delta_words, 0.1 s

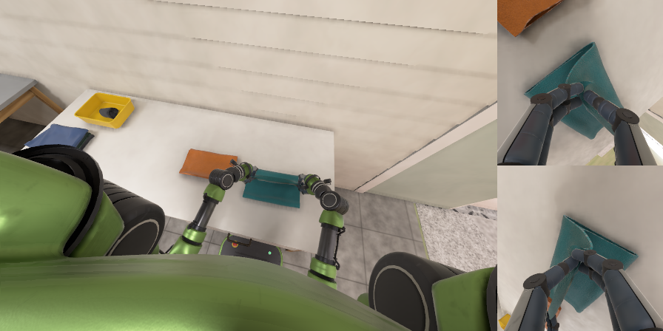R 256 761 308, -12 92 36, 29 38 -88, 0, tips 0 -11 146, 12 -3 145, -12 2 147. L 13 761 354, 30 92 24, 72 -38 58, 0, tips 0 14 146, 12 -4 146, -12 -3 146. Base. Camera 1658, 0 88 48, 100 0 0

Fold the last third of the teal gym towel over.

R left 4 down 20 near 20 tipaway 2t500517492i500492495m500487494 L left 5 down 20 near 20 tipaway 1 tipright 2 close 1t500481492i500511495m500511495 B500500500
